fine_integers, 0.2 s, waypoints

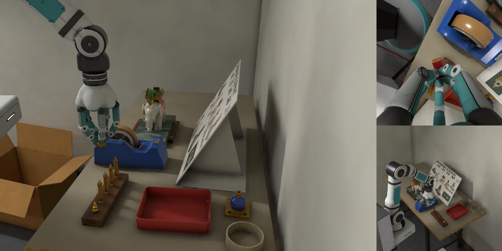R 440 26 137, -1 -1 -100, 85 -53 -1, 4, tips 0 -8 146, 12 -5 146, 7 11 146, -5 7 146, -12 -4 146. Camera 623 -812 547, 6 91 -41, 100 -6 1
43962,2614,13699,27508,15147,-227,387,0,-825,14577,1237,-470,14592,711,1094,14586,-472,707,14639,-1174,-359,14572

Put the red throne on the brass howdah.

45315,5726,15525,25445,18548,-144,0,0,45,14085,245,116,13983,218,24,13993,316,-573,13660,-11,25,13914
